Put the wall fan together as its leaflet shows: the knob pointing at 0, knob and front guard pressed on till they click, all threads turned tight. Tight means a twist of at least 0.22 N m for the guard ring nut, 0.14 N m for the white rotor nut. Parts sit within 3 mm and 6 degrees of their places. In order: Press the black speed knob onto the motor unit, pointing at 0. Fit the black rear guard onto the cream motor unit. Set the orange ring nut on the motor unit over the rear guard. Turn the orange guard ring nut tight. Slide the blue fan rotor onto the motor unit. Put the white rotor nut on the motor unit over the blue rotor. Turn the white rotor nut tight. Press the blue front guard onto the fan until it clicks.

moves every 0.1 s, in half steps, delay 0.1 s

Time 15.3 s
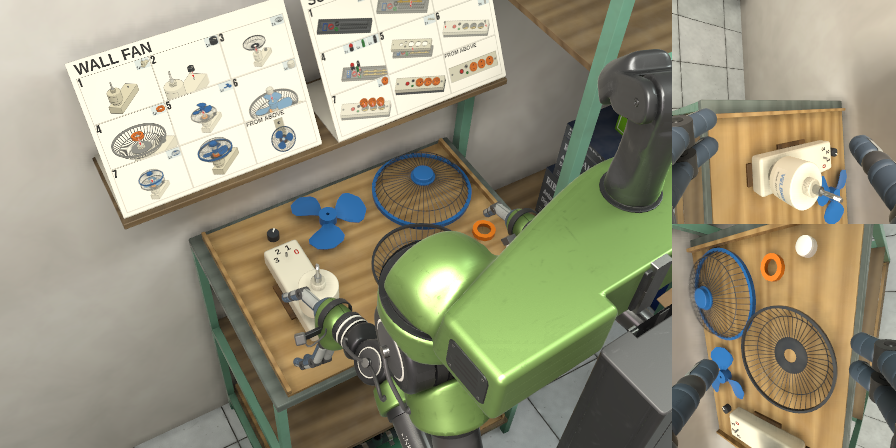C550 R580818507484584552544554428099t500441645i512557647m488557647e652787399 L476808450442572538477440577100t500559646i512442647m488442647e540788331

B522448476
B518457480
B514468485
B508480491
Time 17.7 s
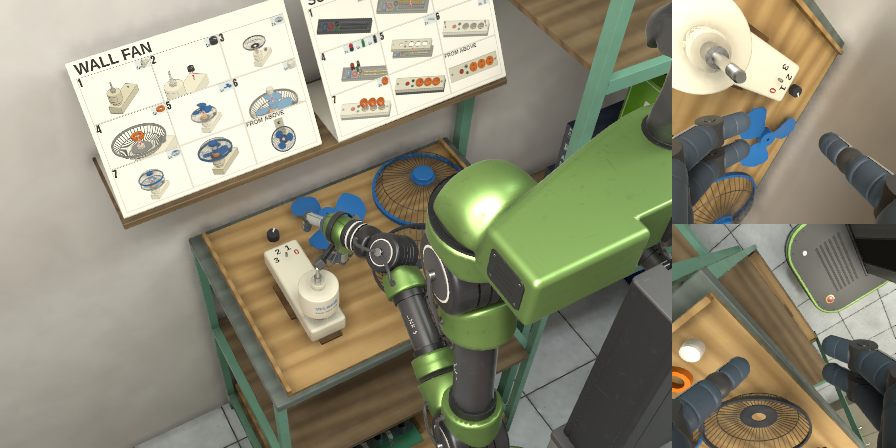C550 R611834499481598496496496400054t500465645i512536647m488536647e667786411 L484817505462578550432440542052t500535646i512467647m488467647e545802390

R502502496494502500500t500494502i500502501m500502501 L430532600528454458500t500483496i500513498m500513498
L431532594528454460500t500503502i500498501m500498501
Rt500490502 L435530586528454460500t500503501
L439530581530454460500
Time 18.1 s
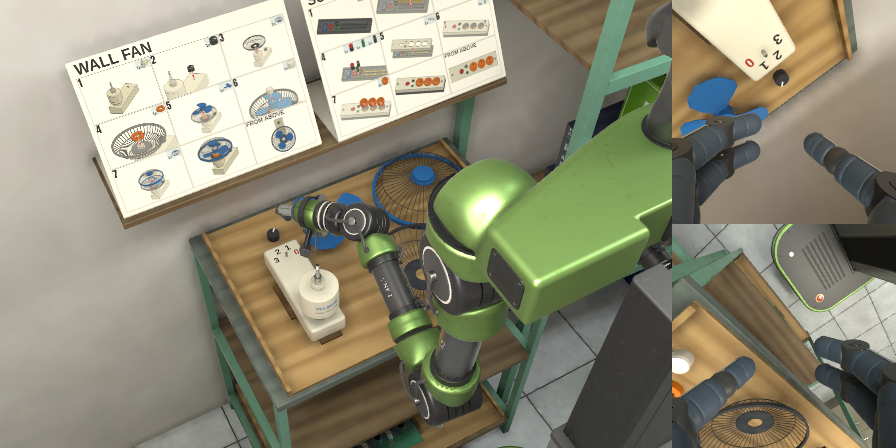C550 R611836497480598490493489401047t500468645i512532647m488532647e665786412 L470823524468578555410458508034t500525644i512474646m488474646e537804412

L444530573530454460500
L448530565530456464500
L459522552524464471500t500501500
L474516537517474479500
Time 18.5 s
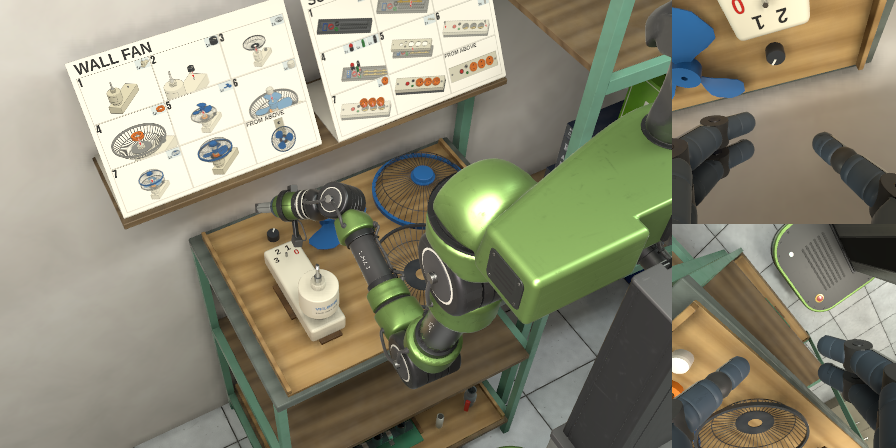C550 R611836497480598490493489401051t500465645i512533647m488533647e665786412 L460829538471574560405481477043t500530645i512470647m488470647e530802428

L487506517
hold
L500498498
hold
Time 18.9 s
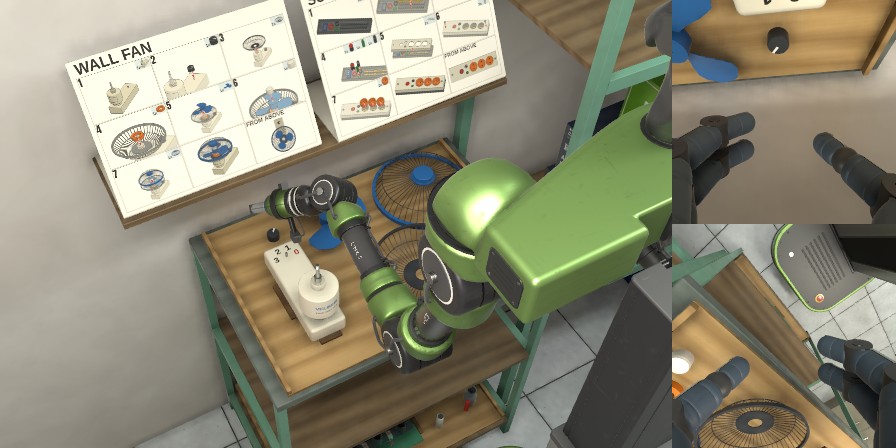C550 R611836497480598490493489401051t500465645i512533647m488533647e665786412 L458830541471573562406490468044t500531645i512470647m488470647e527800434

hold
hold
hold
hold
